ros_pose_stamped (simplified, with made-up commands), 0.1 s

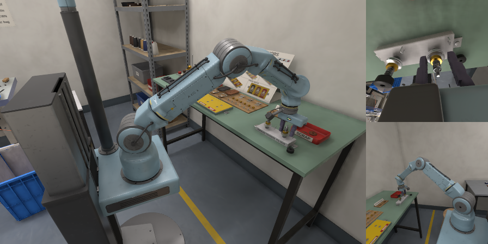R 673 -84 902, -1 0 -100, 20 -98 0, 38. Base. Camera 24 -607 1386, 29 81 -52, 93 -36 -3
pose: {position: {x: 0.6731, y: -0.0845, z: 0.9023}, orientation: {x: 0.995, y: 0.102, z: -0.003, w: 0.001}}
gripper: {position: 0.0377}
base: {forward: 0.0000, left: 0.0000, turn_left: 0.000}

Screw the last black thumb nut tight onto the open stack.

pose: {position: {x: 0.6731, y: -0.0837, z: 0.9050}, orientation: {x: 0.995, y: 0.102, z: -0.003, w: 0.002}}
gripper: {position: 0.0480}
